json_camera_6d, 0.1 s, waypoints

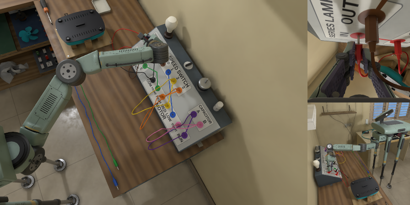R -36 -320 1069, -26 -48 84, -64 74 23, 13. Base. Camera 1008, 10 -39 -91
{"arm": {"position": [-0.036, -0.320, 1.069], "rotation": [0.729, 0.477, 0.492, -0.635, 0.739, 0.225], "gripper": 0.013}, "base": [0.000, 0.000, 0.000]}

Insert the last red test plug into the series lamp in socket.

{"arm": {"position": [-0.033, -0.317, 1.069], "rotation": [0.732, 0.477, 0.486, -0.632, 0.743, 0.222], "gripper": 0.004}, "base": [0.000, 0.000, 0.000]}
